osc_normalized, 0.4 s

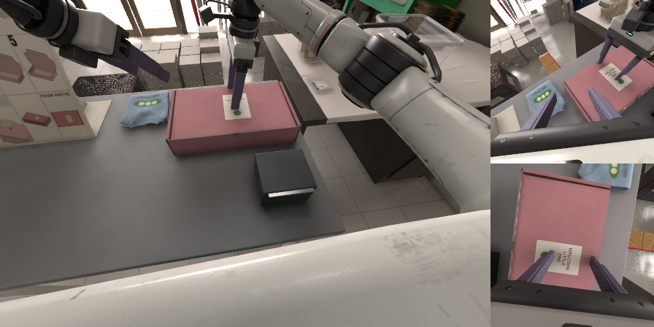R 622 -61 884, 3 18 -98, 100 -3 3, 90. L 588 143 993, 56 -31 -77, -49 -87 0, 80. Base. Head -10 56. Camera 139 -12 1219, 55 -10 -83, -18 -98 0

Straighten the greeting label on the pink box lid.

[0.000, 0.000, -0.003, 0.000, 0.000, 0.000, -0.42, -0.002, -0.085, -0.039, 0.000, 0.000, 0.000, -0.25, 0.000, 0.000, 0.000, 0.000, 0.000]
